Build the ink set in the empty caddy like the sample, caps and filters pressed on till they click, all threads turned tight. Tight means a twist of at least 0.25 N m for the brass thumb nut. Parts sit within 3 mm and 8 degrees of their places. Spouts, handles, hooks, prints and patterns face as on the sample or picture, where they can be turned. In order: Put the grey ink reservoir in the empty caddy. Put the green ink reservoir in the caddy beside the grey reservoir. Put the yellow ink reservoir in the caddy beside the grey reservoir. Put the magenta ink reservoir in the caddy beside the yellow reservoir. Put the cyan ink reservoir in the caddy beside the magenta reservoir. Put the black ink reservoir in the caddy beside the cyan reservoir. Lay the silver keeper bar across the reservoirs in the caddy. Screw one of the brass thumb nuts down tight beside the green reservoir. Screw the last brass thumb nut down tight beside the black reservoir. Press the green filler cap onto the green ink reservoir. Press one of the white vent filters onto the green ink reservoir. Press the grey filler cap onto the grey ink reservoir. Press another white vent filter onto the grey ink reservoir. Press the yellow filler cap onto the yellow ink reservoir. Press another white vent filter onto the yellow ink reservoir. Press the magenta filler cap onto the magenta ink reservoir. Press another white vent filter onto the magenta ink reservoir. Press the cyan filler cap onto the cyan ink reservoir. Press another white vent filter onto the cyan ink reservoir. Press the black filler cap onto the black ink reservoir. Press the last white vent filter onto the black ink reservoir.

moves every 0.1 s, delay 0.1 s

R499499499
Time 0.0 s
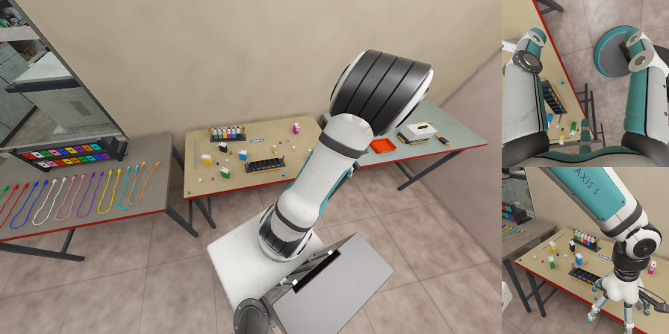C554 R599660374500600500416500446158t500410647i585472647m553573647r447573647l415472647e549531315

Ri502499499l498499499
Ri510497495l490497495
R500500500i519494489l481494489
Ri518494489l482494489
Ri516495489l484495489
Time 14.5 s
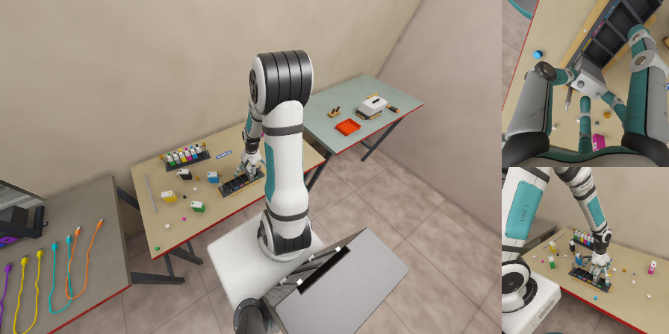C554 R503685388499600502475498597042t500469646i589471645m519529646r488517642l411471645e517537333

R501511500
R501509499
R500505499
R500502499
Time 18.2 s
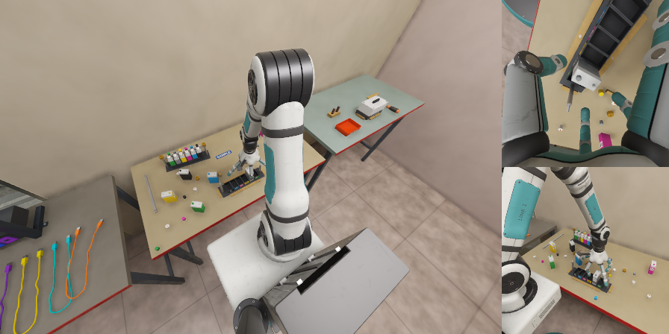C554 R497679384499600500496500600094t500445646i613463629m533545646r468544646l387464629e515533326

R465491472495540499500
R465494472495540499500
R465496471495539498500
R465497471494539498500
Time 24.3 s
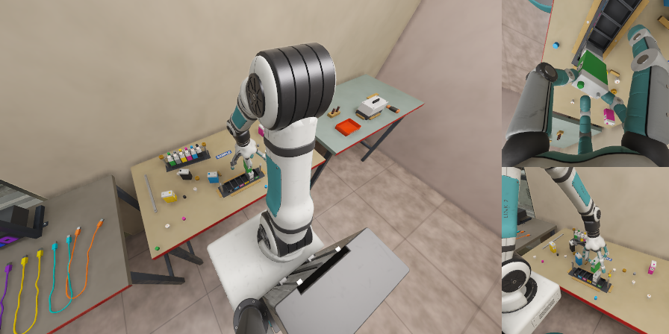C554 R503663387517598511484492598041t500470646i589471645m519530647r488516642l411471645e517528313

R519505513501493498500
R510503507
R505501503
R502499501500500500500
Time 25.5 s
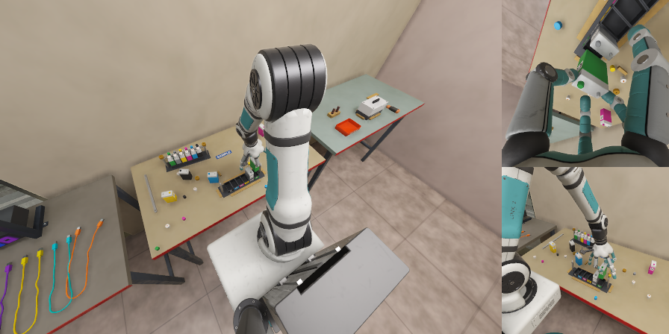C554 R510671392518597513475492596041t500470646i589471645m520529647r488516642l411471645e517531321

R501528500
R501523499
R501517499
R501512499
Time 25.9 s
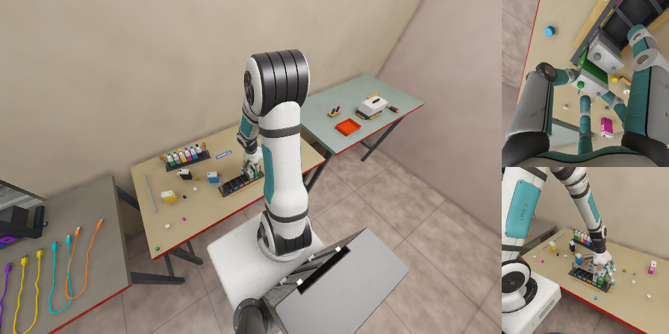C554 R510683392518597513475492596041t500470646i589471645m520529647r488516642l411471645e515536330

R500511499
R500511499
R501509499
R501505499
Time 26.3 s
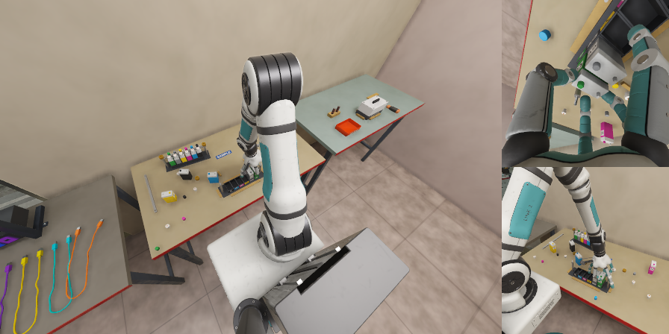C554 R510688392518597513475491596041t500470646i589471645m520529647r488516642l411471645e513539335

R501502499
hold
hold
R501500499t500509496m493488495
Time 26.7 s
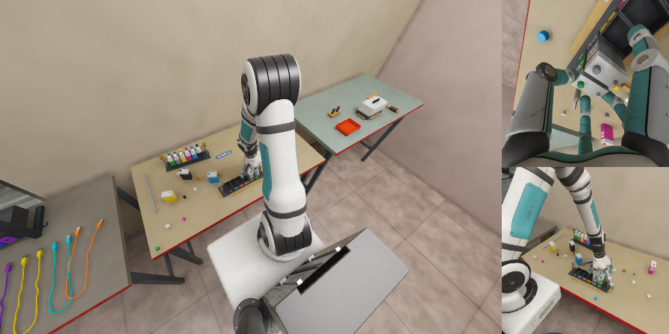C554 R510689392518597513475491596041t500470646i589471645m520529647r488516642l411471645e513539336

Rt500503499m498496499
Rt500499500m501500500
Rm501500500r499501500
Rt500499500m501500500
Rt500499500m501500500r499502500
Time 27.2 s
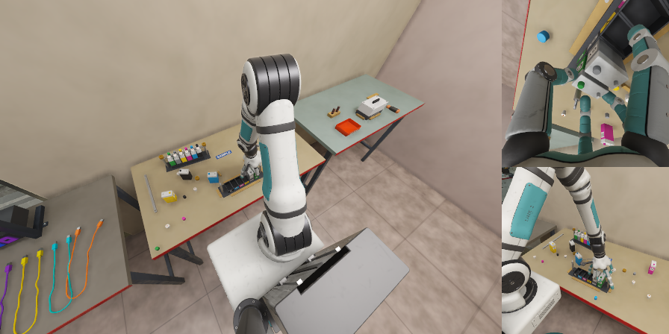C554 R510689392518597513475491596044t500468646i589471645m521531647r488517642l411471645e513540336

Rt500497500m502502500r498503501
Rt500492500i508497496m505504499r493509502l492498496
Rt500490500i513496492m506506499r490514503l485495491
Rt500489500i513496492m507508499r488516503l484495491
Rt500489500i513496491m506508500r489515502l487496491
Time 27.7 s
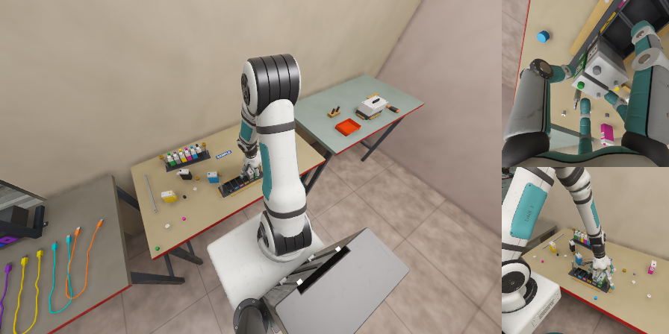C554 R510690392518597513475491596058t500461647i595469642m525535647r482524644l404469642e513540336

Rt500489500i509497494m507509500r490513501l490497492
Rt500491500i507497495m505507500r493510501l493498494
Rt500494500i506498495m503504500r495507501
Rm501501500l497499497
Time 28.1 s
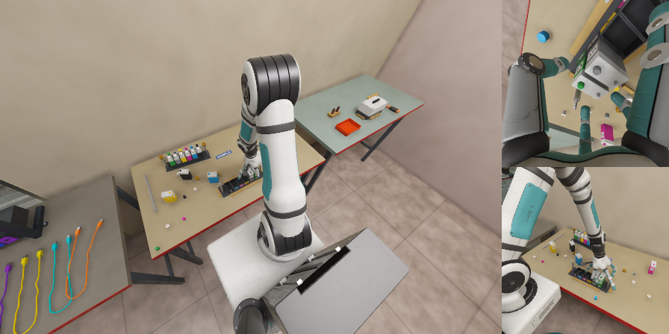C554 R510690392518597513475491596091t500447647i609465632m533545647r469542646l389464631e513540336

Ri503499497m500499500r499502500
Rm499499500
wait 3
R501498500
hold
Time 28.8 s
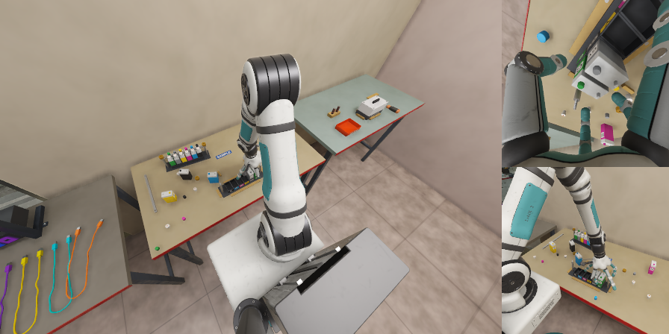C554 R510689392518597513475491596094t500445647i613463629m532545647r468544647l387463629e513540336

hold
R501498499
R501495499
R500486499
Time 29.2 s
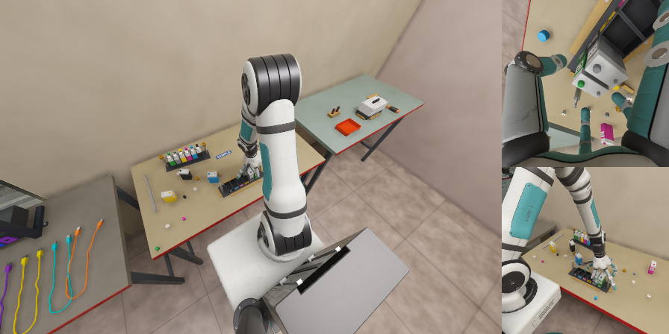C554 R510689392518597513475491596094t500445647i613463629m532545647r468544647l387463629e513539336

R497478498500499500500
R483476492499490500500
R467478486497480500500
R455483482497474500500
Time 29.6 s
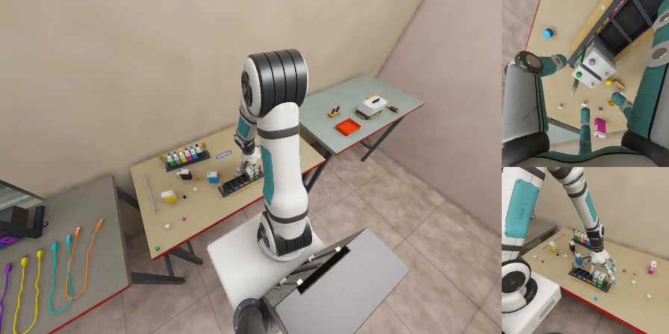C554 R505680390517598514465492593094t500445647i613463629m532545647r468544647l387463629e513535329

R450489480497472499500
R449493480497472499500
R449495480497472500500
R450497480498471500500
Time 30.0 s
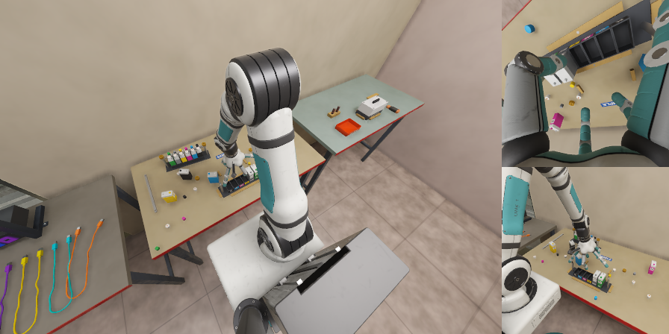C554 R483676382512598516430497572094t500445647i613463629m532545647r468544647l387463629e508532321

R450498480498471500500
R449498480498472499500
R449499480499473499500
R449500480500473500500
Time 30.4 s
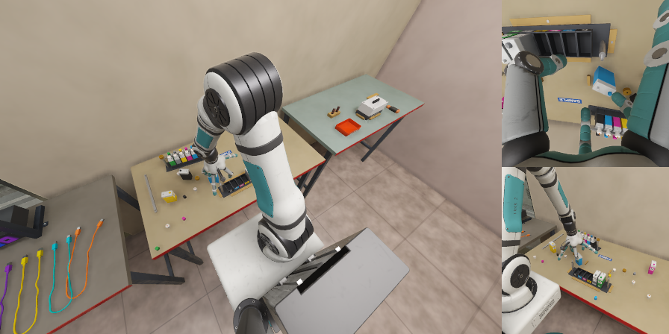C554 R461675373507598518407500536094t500445647i613463629m532545647r468544647l387463629e501533317

R449500480500473500500
R449500480500474499500
R449501479500474499500
R449502479500475499500
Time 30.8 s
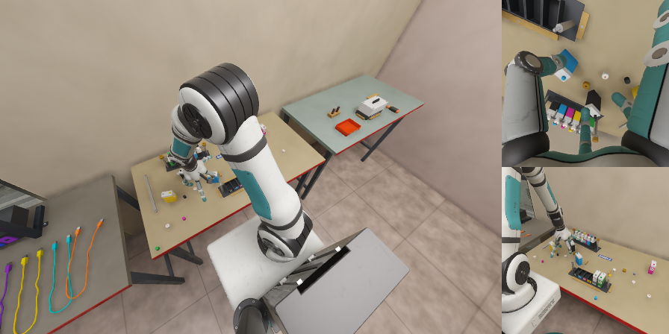C554 R435676363501598520400503492094t500445647i613463629m532545647r468544647l387463629e489537314

R449503480501476499500
R449504480501477499500
R449504480501479499500
R453505481501482499500
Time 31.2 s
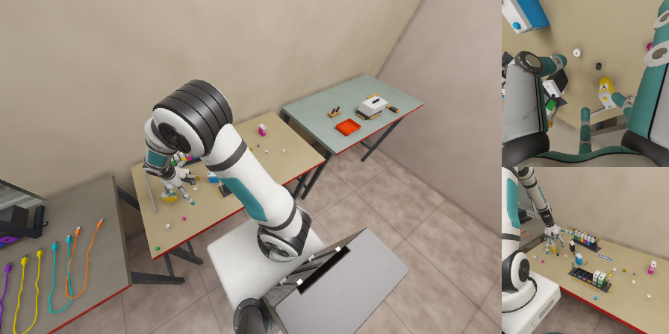C554 R415677355497598521408505462094t500445647i613463629m532545647r468544647l387463629e481541312

R459506484501486500500
R471505488501492500500
R482503492501496501500
R490501496
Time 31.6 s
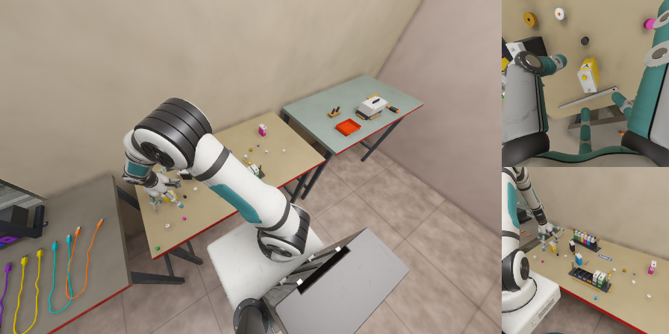C554 R398680349495597522416508446094t500445647i613463629m532545647r468545647l387463629e471548309

R496500498
hold
hold
hold
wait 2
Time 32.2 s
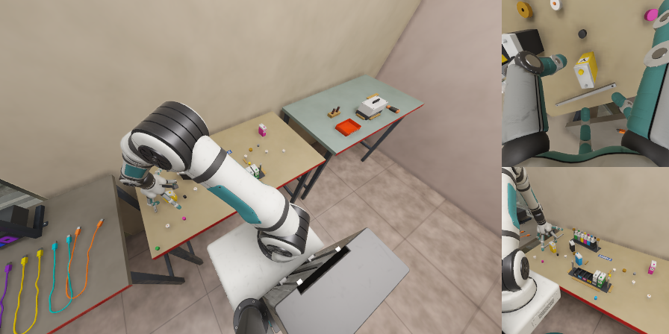C554 R397680348494597522416507446094t500445647i613463629m532545647r468545647l387463629e470549309

R502499500
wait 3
R502503500t500504500m498497500r502497500
R501508500t500507500m496494500r504494500
R501516500500501500500t500510500m494492500r506492500
R500522500500502500500t500511500m494491500r507491500
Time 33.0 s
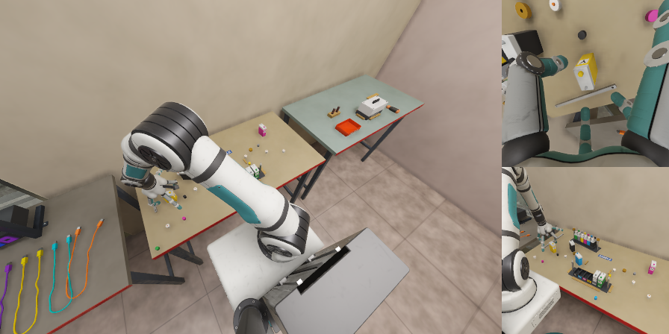C554 R397683348494597522416507446085t500450647i613463629m530541647r470541647l387463629e468551310

R500520500t500511500m493490500r507490500
R501514500t500511500m493490500r507490500
R502507500500500500500t500511500m493490500r507490500
Rt500503499i499500501m499498499r502498499l501500501
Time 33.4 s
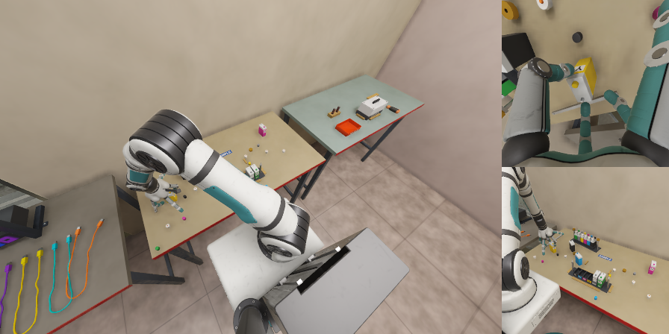C554 R397691348495597522415507447058t500464647i613463629m522530647r478530647l387463629e465555311

R501499500t500505498i497501503m497496498r503496498l504501503
Rt500510495i494502505m496494497r505492496l506502505
Rt500513495i494502505m494492497r506490496l506502505
Rt500513495i494502505m495493497r507489496l506502505
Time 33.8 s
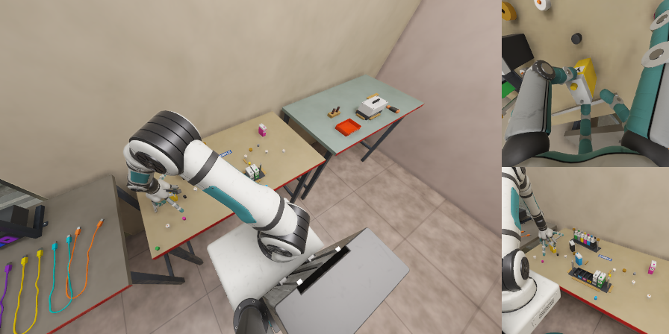C554 R396692349495597522415507448050t500467646i610464631m519525645r480528646l391464632e465555311

Rt500511496i494502505r507487495l506502505
Rt500511496i494502504m498497499r506486495l506502504
Ri494502504r506485495l506502504
Ri494502504l506502504
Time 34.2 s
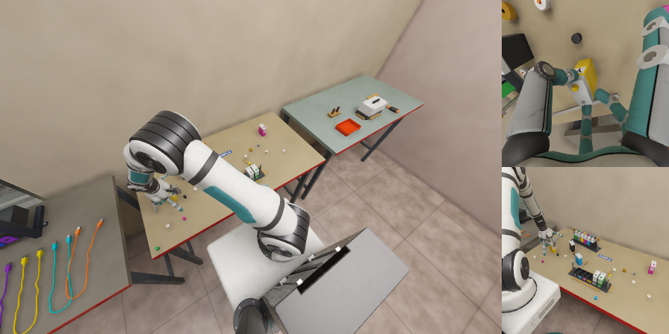C554 R396692349495597522415507448043t500470645i603467637m514519642r481530646l397466637e465555311

Ri493502504l506502504
R501497499i493502504r506484495l507502504
R502494500i493502504l507502504
R504487501500501500500t500511496i494502503m499499500l506502503
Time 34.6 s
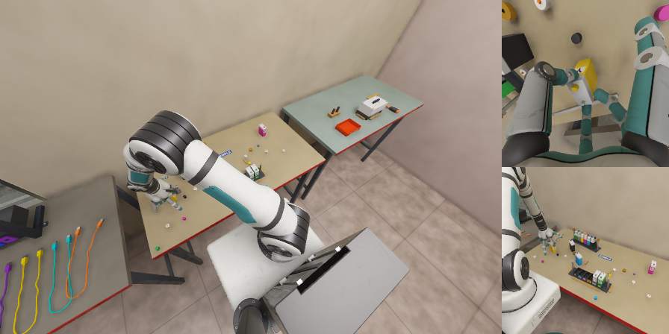C554 R396691348495597522415507448042t500470645i595469642m513518642r481530647l405469642e465555311

R510479502499504500500
R525473507499509500500
R541471513499514501500
R550473516498518501500r506483493
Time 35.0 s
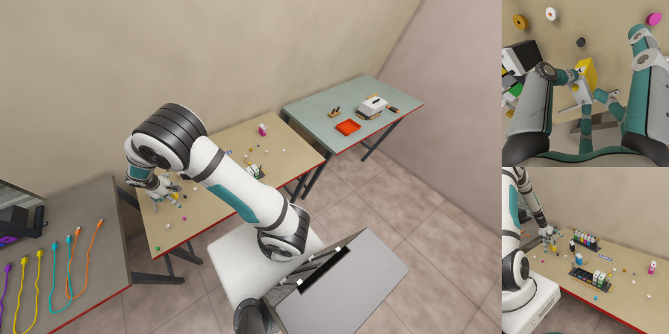C554 R402684350496598521412507453041t500470646i589471645m512517642r481530647l410471645e470549311

R553476517498520500500
R554478518498520500500
R555480518499521500500
R555482517499521499500
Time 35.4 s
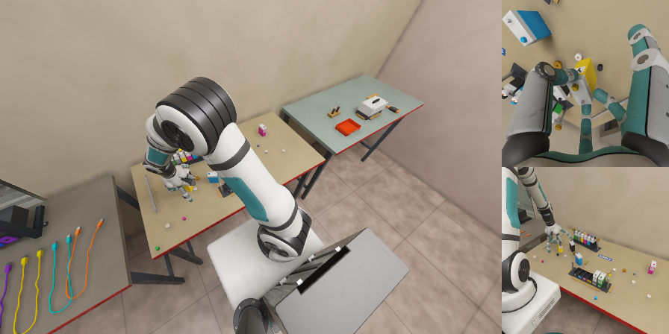C554 R423674358500598519402504480041t500470646i589471645m512517642r481529647l410471645e485538312

R555483517500521499500
R556484518500521499500
R557485519500521499500
R556487519500521499500
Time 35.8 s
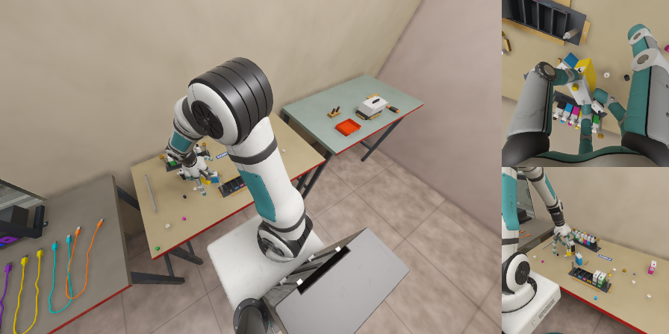C554 R450666367507598516401505515041t500470646i589471645m512517642r481529647l410471645e502531311

R556489518501521499500
R557491518501521499500
R557493518502521498500
R554498518502520498500
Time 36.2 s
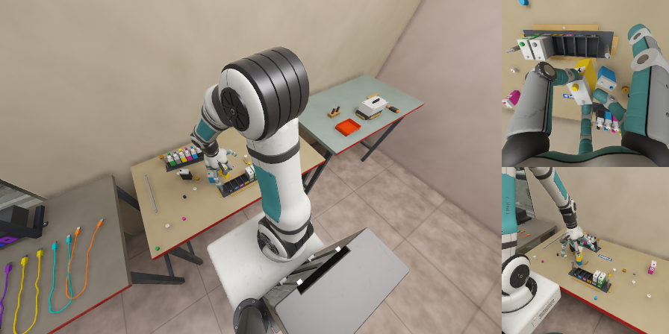C554 R471662374512598514409505542041t500470646i589471645m512517642r481529647l410471645e509528310

R547503516502518499500
R533508511501512499500
R520511506501507499500
R509509503
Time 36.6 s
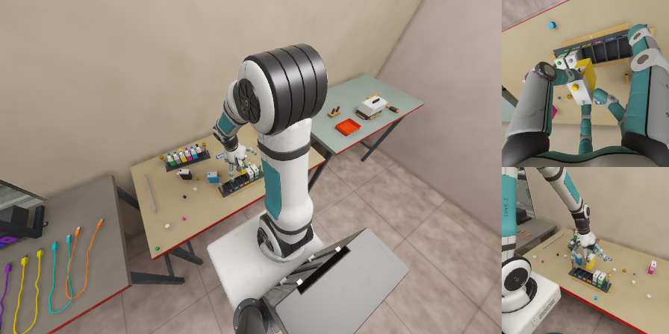C554 R491664381517598512423505564041t500470646i589471645m512517642r481529647l410471645e513528313

R503504501501501499500
R501501500
hold
hold
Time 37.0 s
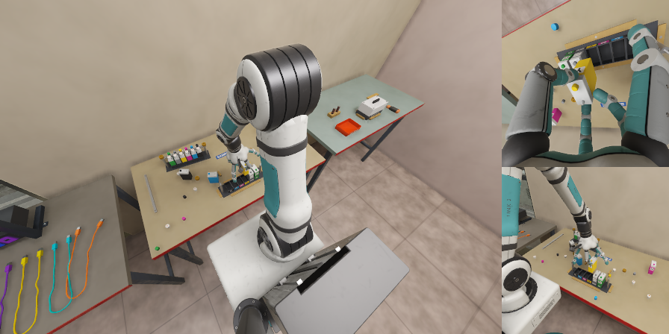C554 R492667381518598513425505566041t500470646i589471645m512517642r481529647l410471645e513529314

hold
hold
Rr506482493
R500499499
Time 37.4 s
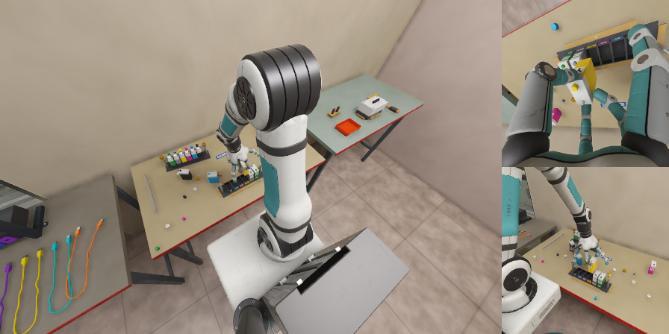C554 R492667381518598513425505566041t500470646i589471645m512517642r481529647l410471645e513529314

hold
hold
hold
R501502499500499500500
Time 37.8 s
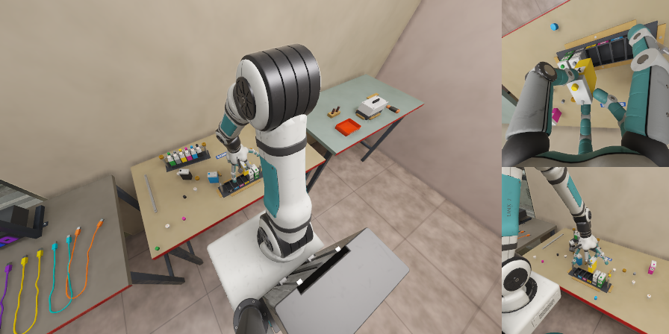C554 R492667381518598513425505566041t500470646i589471645m512517642r480529647l410471645e513529314

R501507499
R501516499500498500500
R500524499
R501529499
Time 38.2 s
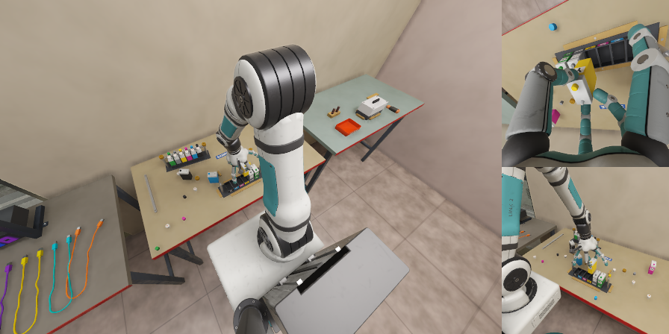C554 R492672381518598513423505564041t500470646i589471645m512517642r480529647l410471645e510531319

R501528500
R501523500
R501516499
R501513499
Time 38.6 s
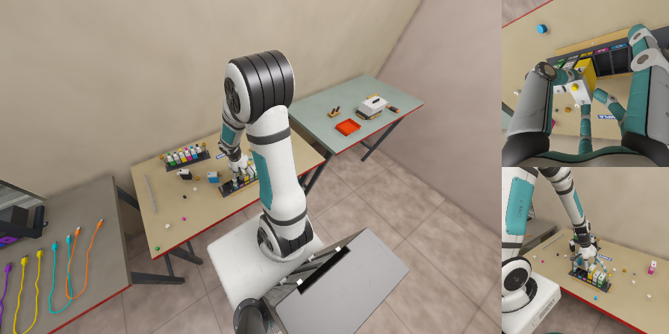C554 R492683381518598513423506564041t500470646i589471645m512517642r480529647l410471645e507535326

R501512499
R501511499
R501508499
R501505499
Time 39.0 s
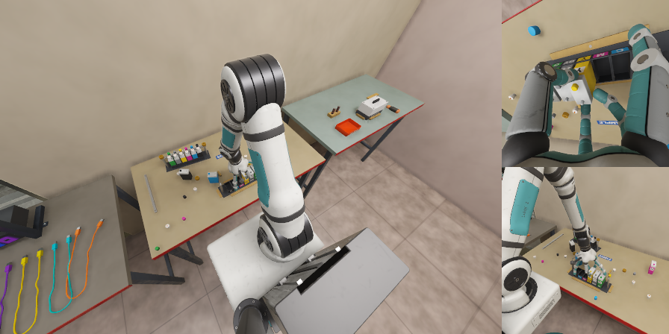C554 R492689381518598513423505564042t500470646i589471645m512517642r480529647l410471645e504539331

R501502499
hold
hold
R502500500t500508497r506487495
Rt500503499r502496499
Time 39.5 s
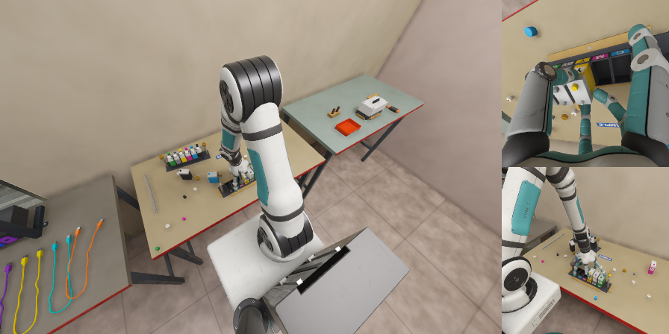C554 R492690381518598513423505564042t500469646i589471645m512517642r480529647l410471645e503539331

R501499499t500499500r499500500
Rm501501500r499500500
Rt500499500
Rt500499500m501502500r500500499
